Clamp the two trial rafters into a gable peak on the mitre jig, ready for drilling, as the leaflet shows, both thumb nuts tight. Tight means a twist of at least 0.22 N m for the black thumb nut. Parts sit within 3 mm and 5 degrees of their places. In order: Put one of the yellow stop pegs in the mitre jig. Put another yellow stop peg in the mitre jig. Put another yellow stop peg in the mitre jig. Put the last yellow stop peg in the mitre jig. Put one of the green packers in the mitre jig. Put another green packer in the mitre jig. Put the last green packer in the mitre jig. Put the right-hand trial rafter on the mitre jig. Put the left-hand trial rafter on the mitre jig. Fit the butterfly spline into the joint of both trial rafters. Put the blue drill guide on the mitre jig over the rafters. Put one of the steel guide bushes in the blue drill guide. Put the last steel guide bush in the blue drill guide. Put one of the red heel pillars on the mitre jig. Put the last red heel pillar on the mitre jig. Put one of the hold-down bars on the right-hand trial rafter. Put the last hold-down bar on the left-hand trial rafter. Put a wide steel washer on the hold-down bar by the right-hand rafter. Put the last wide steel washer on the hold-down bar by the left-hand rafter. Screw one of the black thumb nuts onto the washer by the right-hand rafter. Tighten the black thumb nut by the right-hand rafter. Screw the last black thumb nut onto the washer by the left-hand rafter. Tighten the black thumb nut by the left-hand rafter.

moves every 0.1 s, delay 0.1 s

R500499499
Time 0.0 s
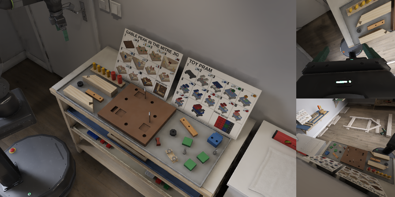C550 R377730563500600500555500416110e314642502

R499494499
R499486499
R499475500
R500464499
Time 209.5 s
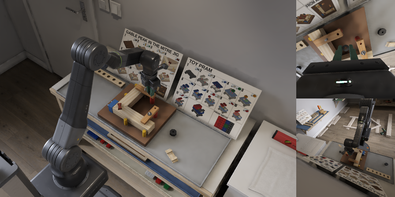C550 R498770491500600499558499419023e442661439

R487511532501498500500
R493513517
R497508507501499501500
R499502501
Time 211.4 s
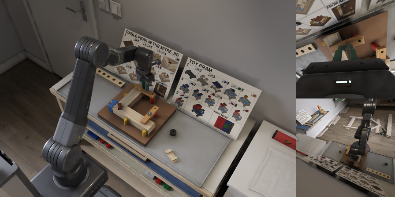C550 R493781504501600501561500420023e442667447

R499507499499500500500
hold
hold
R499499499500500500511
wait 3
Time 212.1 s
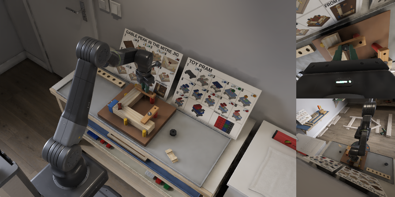C550 R493783504501600500561499420023e443668448

hold
hold
R500495499
R501486499
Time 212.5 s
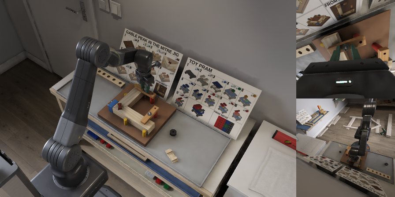C550 R493782504501600499561499420034e442668448

R504476493500498500527
R510469483500493500500
R517473472500489500500
R523484462500485500500
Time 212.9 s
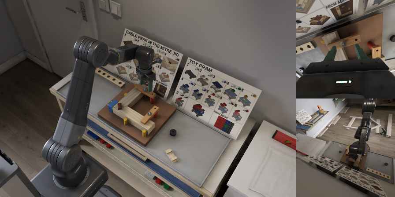C550 R496772499501600500566499425061e442662441

R527495457500483500500
R528503455500482500500
R527508456500482500500
R527512457500482500500
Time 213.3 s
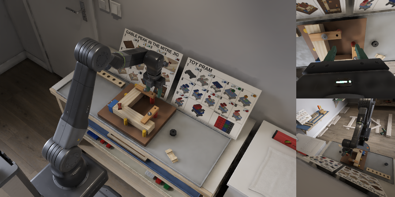C550 R507771481500600500583500444061e448660432

R526516457499483500500
R525519457499483500500
R525522460500483499500
R524525461500484499500
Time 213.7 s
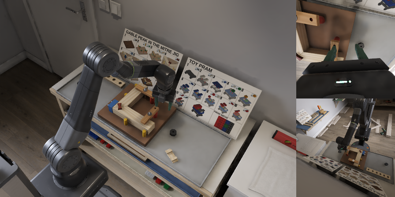C550 R519778462500600500595500468061e457662427

R522528464499486500500
R519531468499488500500
R514530477500491499500
R507524487500495499500
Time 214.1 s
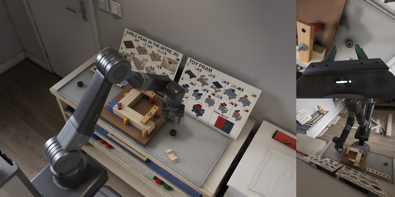C550 R528792447500600500599500487061e468668425

R502515494
R500506498500499500500
hold
hold
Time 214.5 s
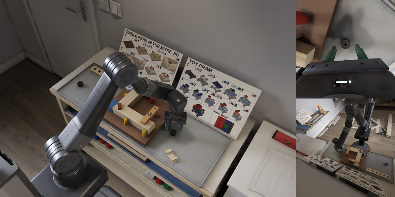C550 R530797445500600500600500491061e470670426

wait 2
R498499500
hold
R498499501
hold
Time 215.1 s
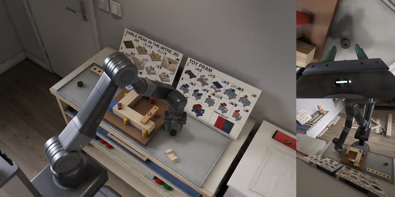C550 R529797445500600500600500491061e470670426

R499499500
hold
R499504499
R500514499
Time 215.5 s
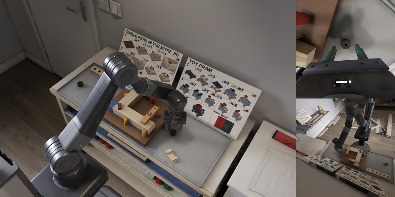C550 R529798446500600500600500491061e470670426

R500521499
R500520499
R499514499
hold
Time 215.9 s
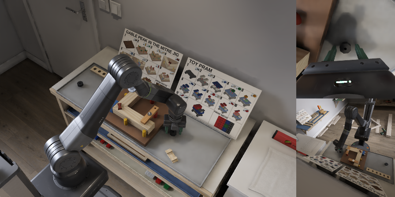C550 R530806445500600500600500491061e474675428

hold
hold
R499499500500500499460
R499499500500500499460
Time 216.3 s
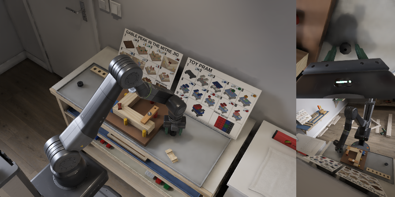C550 R530806445500600500600500491061e474675428

R499499500500500500460
hold
hold
R499499500500500500460
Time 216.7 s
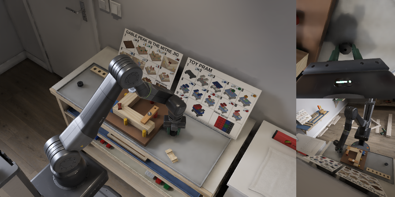C550 R530806445500600500600500491034e474675428

hold
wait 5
R498490499
R497479500500499500500
R493466502500495500500
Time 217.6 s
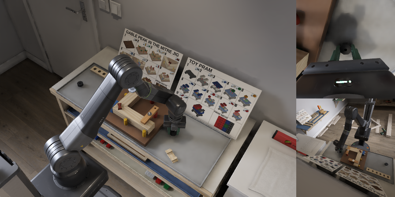C550 R530804445500600500600500491034e472673427

R489458505500490500500
R484457508500484500500
R479463510499479500500
R477470510499478500500
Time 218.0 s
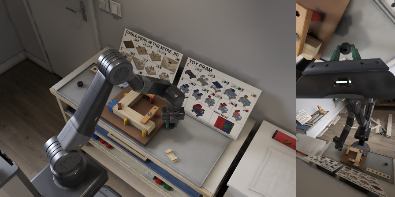C550 R524787448500600500600500510034e461662423

R478475510500478500500
R478479509500478500500
R478483510500478500500
R478485510500478501500
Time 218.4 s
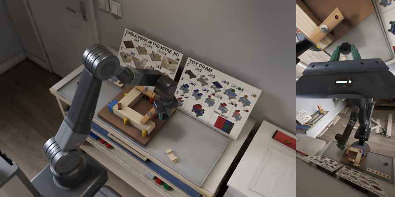C550 R515777452501600500591499542034e451656422

R478487510500478501500
R478490509500478500500
R478492510500479500500
R479496509500480500500
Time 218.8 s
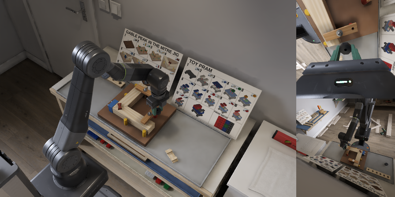C550 R506772457501600499572500570034e444653421

R482499508500481500500
R486503506500486500500
R491506503500491500500
R495505501
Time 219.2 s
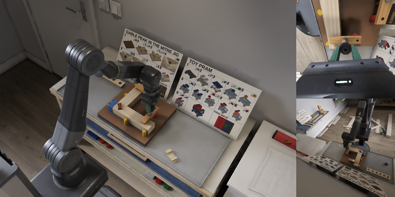C550 R499772460501600499553500585034e441652422

hold
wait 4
R500499499
hold
hold
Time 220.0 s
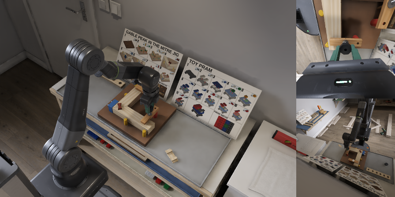C550 R498773461501600499551500586034e441652422

R499500499
hold
hold
R499503499501499500500
R499507499501499501500
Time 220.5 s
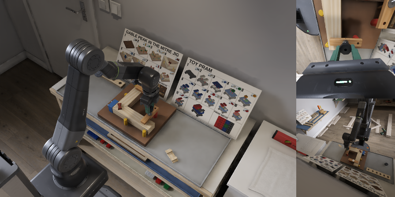C550 R498774461501600500551500586034e442653422

R499508499
R499508499
R499508499
R499507499
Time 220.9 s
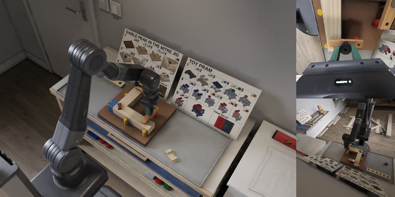C550 R498778460500600500550500587034e444654424

R499504499
hold
hold
R499501499500521500500
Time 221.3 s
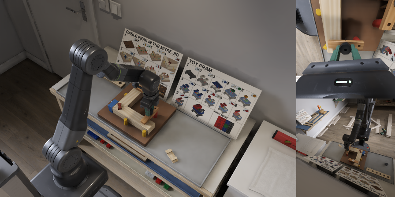C550 R498779461500600500550500587034e444654425

R499501499500543500500
R499501499500552500500
R499501499500552500500
R500501499500552500500
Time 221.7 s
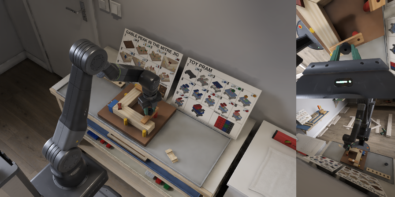C550 R498779461500600500594500534034e444654425

R500501499500553500500
R500501499500553500500
R500501499500552500500
R500501499500552500500
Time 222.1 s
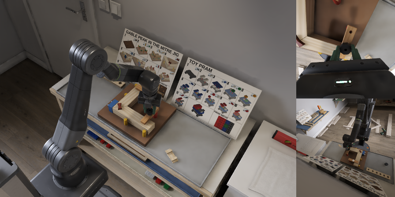C550 R498779461500600500591500458034e444654425

R500501499500553500500
R500501499500553500500
R500501499501553500500
R500501499501553500500
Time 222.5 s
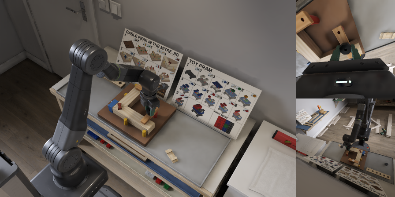C550 R498779461500600500535500406034e444654425

R500501499501552500500
R500500499501552500500
R500500499501553500500
R500500498501553500500
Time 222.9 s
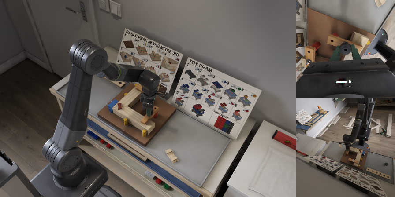C550 R498779461500600500450500413034e444654425

R500500498501553500500
R500500498501553500500
R500500498501552500500
R500500498501552500500
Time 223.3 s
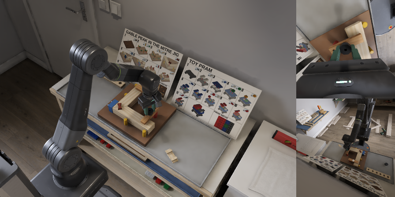C550 R498779461500600500407500464034e444654425

R500500498500553500500
R500500498500553500500
R500500498500549500500
R500500498500531500500
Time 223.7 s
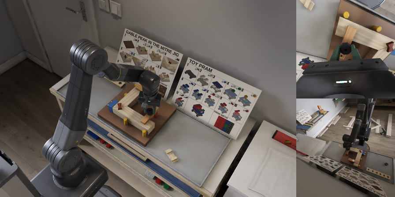C550 R498779461500600500408500538034e444654425

hold
hold
hold
R500500498500501500512
hold
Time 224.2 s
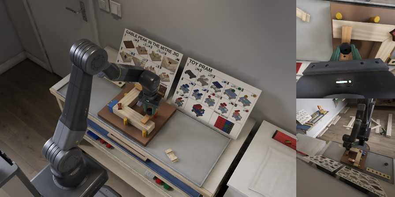C550 R498779461500600500412500547034e444654425

hold
hold
R499499500500488499500
R499499500500467499500
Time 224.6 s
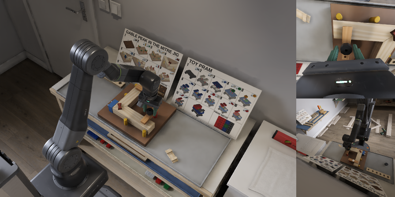C550 R499779460500600500409500541046e444654425

R499499500500453500500
R499499499500449500500
R499499499500448500500
R499499499500448500500
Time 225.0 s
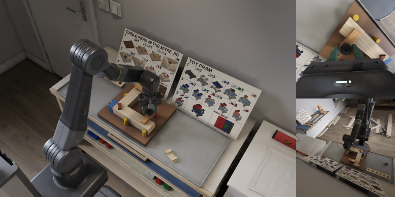C550 R498779460500600500405500469046e444654425

R500500500500448500500
R499500500500448500500
R499499499500448500500
R499499499500448500500
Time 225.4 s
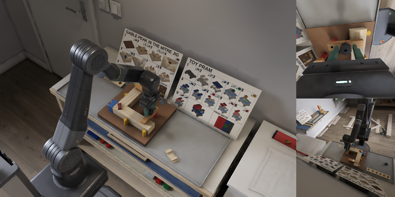C550 R498779460500600500454500411046e444654425

R499499499500448500500
R499499500500448500500
R499499499500448500500
R500499499500448500500
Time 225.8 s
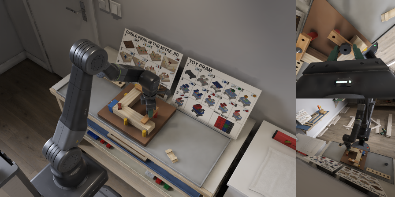C550 R498779460500600500531500405046e444654425

R500500499500448500500
R499500499500448500500
R499499499500448500500
R499499500500448499500
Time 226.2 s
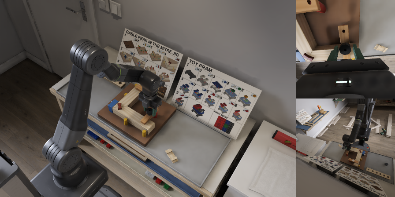C550 R498779460500600500589500454046e444654425

R499499500500448499500
R499499499500448500500
R499499499500448500500
R499500499500448500500
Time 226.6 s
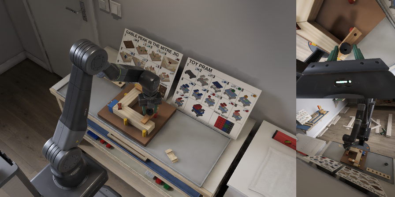C550 R498779460500600500595500531046e444654425

R499499499500448500500
R500499499500448500500
R500499500500448499500
R499500500500448499500
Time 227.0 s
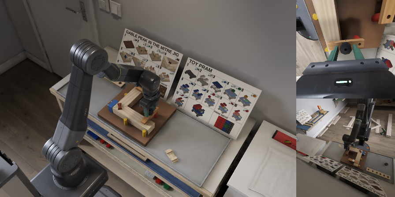C550 R499779460500600500546500589046e444654425

R499499499500448500500
R499499499500448500500
R499499499500459500500
R499499499500480500500
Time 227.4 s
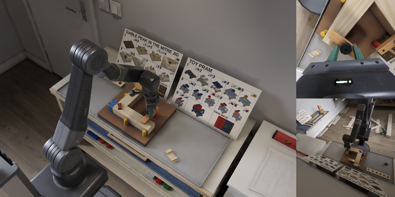C550 R498779460500600500475500597046e444654425

hold
hold
R499500500501500500480
hold
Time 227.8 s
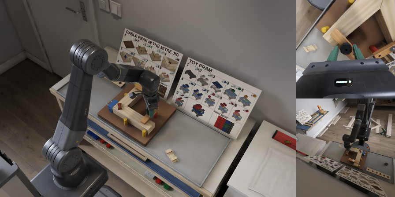C550 R498779460500600500471500596046e444654425

R499499499
hold
hold
hold
R499499498500512500500
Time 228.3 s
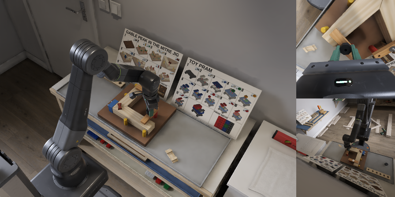C550 R498779461500600501471499596034e444654425

R499499498500533500500
R499499498500548500500
R499499499500552500500
R499499499500553500500
